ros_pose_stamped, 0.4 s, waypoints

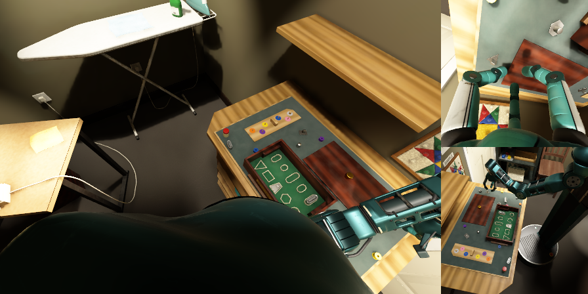R 422 -409 107, 24 1 -97, 63 76 17, 32, tips 0 -24 152, 21 12 152, -21 12 153. Base. Camera 92 29 702, 47 22 -86, 43 -90 0
pose: {position: {x: 0.4224, y: -0.4095, z: 0.1070}, orientation: {x: 0.342, y: 0.932, z: 0.049, w: 0.111}}
gripper: {position: 0.0316}
thumb: {thumb_x: 0.0000, thumb_y: -0.0241, thumb_z: 0.1523}
index: {index_x: 0.0208, index_y: 0.0120, index_z: 0.1523}
middle: {middle_x: -0.0210, middle_y: 0.0121, middle_z: 0.1529}
base: {forward: 0.0000, left: 0.0000, turn_left: 0.000}

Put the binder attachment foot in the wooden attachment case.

pose: {position: {x: 0.4327, y: -0.4676, z: 0.0742}, orientation: {x: 0.452, y: 0.880, z: 0.079, w: 0.126}}
gripper: {position: 0.0314}
thumb: {thumb_x: 0.0000, thumb_y: -0.0237, thumb_z: 0.1523}
index: {index_x: 0.0203, index_y: 0.0120, index_z: 0.1521}
middle: {middle_x: -0.0209, middle_y: 0.0120, middle_z: 0.1529}
base: {forward: 0.0000, left: 0.0000, turn_left: -0.001}
